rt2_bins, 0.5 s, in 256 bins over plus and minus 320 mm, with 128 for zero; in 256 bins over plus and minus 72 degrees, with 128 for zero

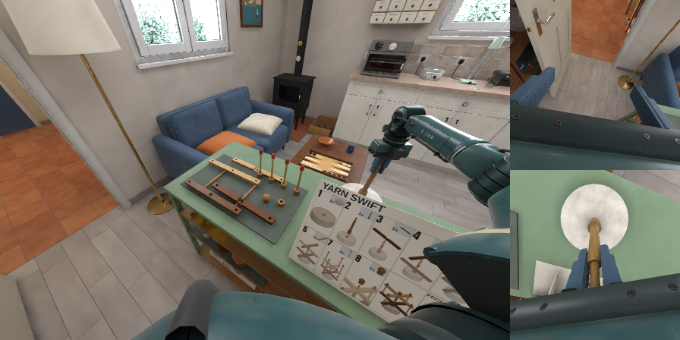R 465 -606 205, -1 0 -100, -31 -95 0, 17. L 279 444 555, 64 59 -50, 68 -73 0, 110. Base. Head -16 40. Camera 110 -23 622, 74 -21 -64, -27 -96 0

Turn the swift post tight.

0 128 128 128 128 127 25 255 128 128 128 128 128 128 0 128 128 128 128 128
